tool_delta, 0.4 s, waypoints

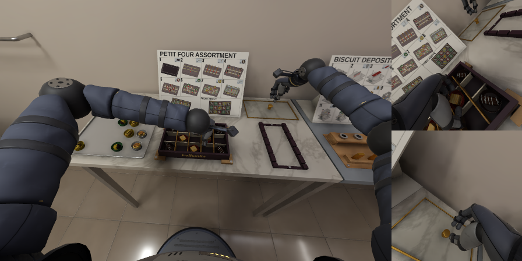R 404 414 596, 0 100 1, 7 -1 100, 14, tips 15 32 124, 24 62 125, 7 61 125, -10 40 66, -21 39 59. L 50 463 369, 0 100 0, -31 0 -95, 24, tips 16 -20 106, 17 -74 108, 6 -45 65, -10 -42 58, -22 -41 52. Base. Head 2 48. Camera 490, 0 74 67, 100 0 0

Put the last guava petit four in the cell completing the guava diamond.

R500500500500500500499t500500500i501500500m500500500r500500500l500500500 L500500500500500500501t500501500i500499500m500501501r500500500l501500501
